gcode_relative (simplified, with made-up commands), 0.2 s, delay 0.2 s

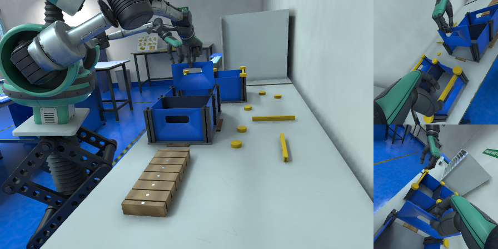R 532 144 1024, 5 7 -100, 41 91 9, 0, tips 16 38 124, 24 52 125, 6 53 125, -10 43 56, -22 42 51. L 500 431 1009, 0 -1 -100, -70 71 0, 26, tips 15 -26 124, 23 -67 126, 6 -67 125, -10 -40 66, -21 -39 59. Base. Camera 344 -993 1184, 11 93 -35, 98 -16 -10

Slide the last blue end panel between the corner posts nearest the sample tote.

T1 G91 G1 X0.2 Y0.4 Z-30.9 A-0.3 B0.1 C0.0 S0.1
T2 G91 G1 X0.0 Y0.0 Z0.0 A0.0 B0.0 C0.0 S25.9
